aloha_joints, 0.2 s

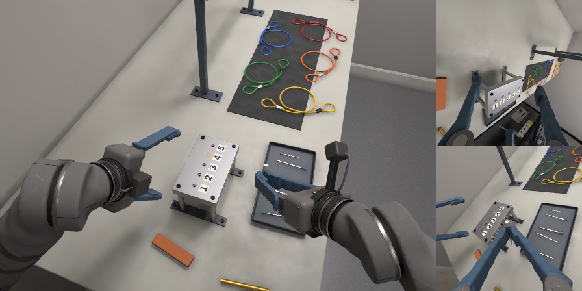R joints 65 39 -80 109 -132 43 22, 572 22 157, 41 70 -59, 71 -65 -28, 2. L joints 14 27 -20 137 148 122 81, 514 223 159, 71 1 -71, 71 1 71, 124. Camera 282 -23 650, 53 27 -80, 45 -89 0
[0.247, 0.463, -0.343, 2.394, 2.589, 2.135, 1.413, 1.00, 1.142, 0.682, -1.402, 1.896, -2.301, 0.754, 0.392, 0.02]

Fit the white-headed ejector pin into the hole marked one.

[0.247, 0.464, -0.344, 2.394, 2.588, 2.136, 1.413, 1.00, 1.091, 0.634, -1.446, 1.956, -2.503, 0.554, 0.263, 0.00]
